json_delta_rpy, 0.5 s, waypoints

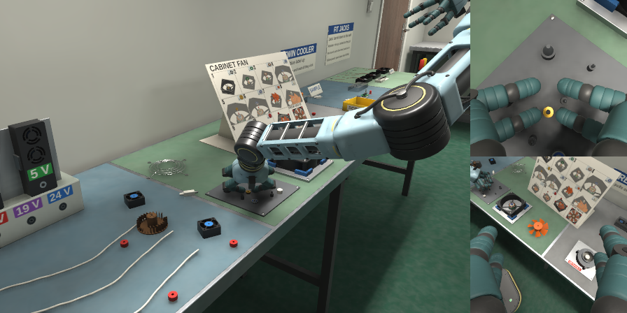R 433 -145 387, 50 63 -60, 82 -56 9, 112, tips 19 -66 131, 19 66 131, -19 66 131, -19 -66 131. L 461 483 14, 53 -34 -78, -54 -84 1, 15, tips 19 16 109, 19 -15 109, -19 -15 109, -19 15 109. Base. Camera -218 1015 462, 74 -54 -39, -59 -81 0

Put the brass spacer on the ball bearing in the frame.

{"right": {"position": {"x": -0.2, "y": 0.0, "z": 0.0}, "rotation": {"roll": -0.1, "pitch": 0.0, "yaw": 0.0}}, "left": {"position": {"x": -0.8, "y": 0.6, "z": 1.0}, "rotation": {"roll": -0.1, "pitch": 0.1, "yaw": 1.1}, "grip": 0.00, "thumb": {"thumb_x": 0.0, "thumb_y": -8.5, "thumb_z": 0.0}, "index": {"index_x": 0.0, "index_y": 8.0, "index_z": 0.0}, "middle": {"middle_x": 0.0, "middle_y": 8.0, "middle_z": 0.0}, "ring": {"ring_x": 0.0, "ring_y": -8.0, "ring_z": 0.0}}}
